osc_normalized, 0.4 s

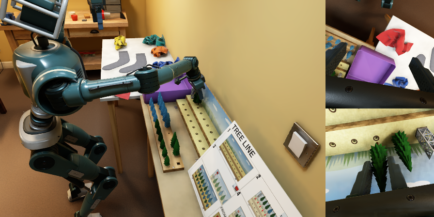R 688 -194 119, 37 -4 -93, 13 99 1, 27. L 269 103 446, 0 0 -100, 0 100 0, 110. Base. Camera 86 -974 758, 35 71 -61, 90 -42 3

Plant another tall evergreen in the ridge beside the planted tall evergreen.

[0.006, -0.005, -0.026, 0.000, 0.000, 0.000, 0.55, 0.000, 0.000, 0.000, 0.000, 0.000, 0.000, -1.00, 0.000, 0.000, 0.000]
